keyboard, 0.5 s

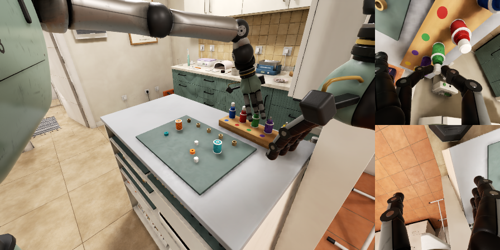R 183 177 160, 0 100 0, -44 0 90, 126, tips 0 -75 145, 23 74 147, 0 74 147, -23 74 147. L 276 304 648, 32 94 -13, 32 2 95, 11, tips 0 15 145, 23 -92 138, 0 -14 146, -23 -92 138. Base. Camera 422, -3 49 87, 100 5 0

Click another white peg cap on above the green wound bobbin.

L> f3 x11 thumb 0 2 1 index 0 7 3 middle 0 -3 2 ring 0 7 3
